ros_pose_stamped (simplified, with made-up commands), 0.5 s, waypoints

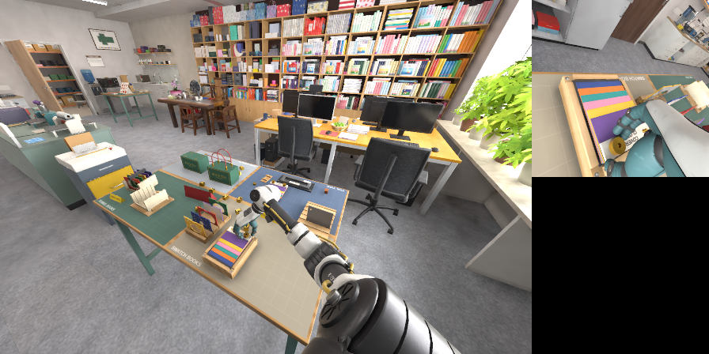R 480 -386 78, 0 -1 -100, 58 82 -1, 34, tips 15 22 125, 23 71 125, 7 71 126, -10 41 65, -21 40 59. Base. Head -46 32. Camera 55 -70 712, 59 -60 -54, -72 -70 0
pose: {position: {x: 0.4795, y: -0.3861, z: 0.0778}, orientation: {x: -0.302, y: -0.953, z: 0.006, w: 0.001}}
gripper: {position: 0.0343}
thumb: {thumb_x: 0.0153, thumb_y: 0.0219, thumb_z: 0.1249}
index: {index_x: 0.0234, index_y: 0.0713, index_z: 0.1252}
middle: {middle_x: 0.0069, middle_y: 0.0712, middle_z: 0.1257}
ring: {ring_x: -0.0099, ring_y: 0.0407, ring_z: 0.0653}
little: {little_x: -0.0213, little_y: 0.0398, little_z: 0.0589}
base: {forward: 0.0000, left: 0.0000, turn_left: 0.000}
head: {pan: -0.799, tilt: 0.564}

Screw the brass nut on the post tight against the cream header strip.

pose: {position: {x: 0.4810, y: -0.3851, z: 0.0784}, orientation: {x: 0.000, y: -1.000, z: 0.004, w: -0.001}}
gripper: {position: 0.0344}
thumb: {thumb_x: 0.0152, thumb_y: 0.0221, thumb_z: 0.1248}
index: {index_x: 0.0233, index_y: 0.0715, index_z: 0.1253}
middle: {middle_x: 0.0069, middle_y: 0.0717, middle_z: 0.1251}
ring: {ring_x: -0.0099, ring_y: 0.0402, ring_z: 0.0654}
little: {little_x: -0.0214, little_y: 0.0388, little_z: 0.0598}
base: {forward: -0.0001, left: 0.0000, turn_left: 0.000}
head: {pan: -0.796, tilt: 0.564}
